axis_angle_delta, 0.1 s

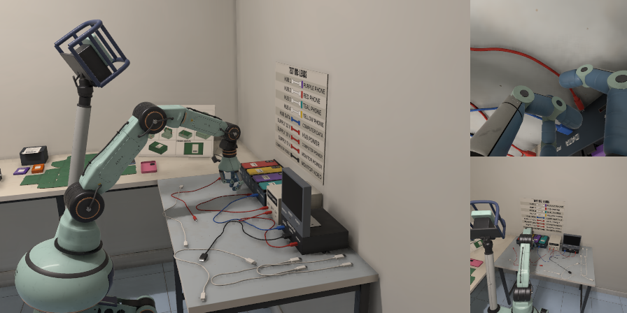R 542 162 32, -1 0 -100, 100 7 -1, 32, tips 0 28 101, 19 11 132, -19 11 132. Base. Camera 170 -1496 710, 22 93 -30, 97 -24 -2

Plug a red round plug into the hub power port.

position: -0.2 0.7 -2.2; rotation: 0.03 -0.07 1.00 7.0; gripper: 3.1; thumb: 0.0 0.0 0.0; index: 0.0 0.0 0.0; middle: 0.0 0.0 0.0
base: 0.0 0.0 0.0
